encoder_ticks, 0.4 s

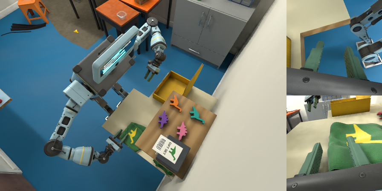R joints 94 78 -89 108 0 58 -127, 421 -238 786, 4 100 -2, 99 -3 10, 48. L joints 120 97 -97 143 -52 51 -94, 298 219 815, -5 -80 -60, -88 32 -35, 40. Torso joints 256. Base. Camera 742 -372 1936, -30 35 -89, 80 60 -3
3114,2935,1033,3271,2044,2707,600,48,3419,3151,943,3677,1460,2628,983,40,256,0,0,2048

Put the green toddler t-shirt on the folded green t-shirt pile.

3121,2937,1044,3300,2040,2680,619,48,3419,3151,943,3677,1460,2628,983,40,256,0,0,2048
